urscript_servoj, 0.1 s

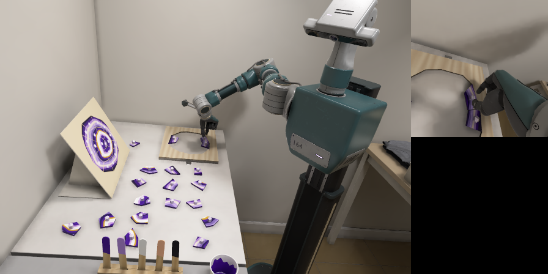R joints 88 133 -120 109 54 -87 141, 5 -609 855, 1 0 -100, -90 -44 -1, 7, tips 16 31 124, 16 63 125, 7 44 64, -10 42 57, -22 41 52. Torso joints 718. Base. Camera 805 391 1512, -55 -69 -47, -81 58 10
servoj([1.5283, 2.3127, -2.0937, 1.9046, 0.9424, -1.5117, 2.4577])
rq_move(236)
set_thumb([0.016, 0.031, 0.124])
set_index([0.016, 0.063, 0.125])
set_middle([0.007, 0.044, 0.064])
set_ring([-0.010, 0.042, 0.057])
set_little([-0.022, 0.041, 0.052])
set_torso([0.718])
set_base([0.000, 0.000, 0.0000])

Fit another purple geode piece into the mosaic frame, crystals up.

servoj([1.4848, 2.3294, -2.0242, 1.9774, 0.9390, -1.5297, 2.4162])
rq_move(233)
set_thumb([0.016, 0.030, 0.124])
set_index([0.015, 0.063, 0.125])
set_middle([0.007, 0.044, 0.070])
set_ring([-0.010, 0.040, 0.061])
set_little([-0.022, 0.041, 0.055])
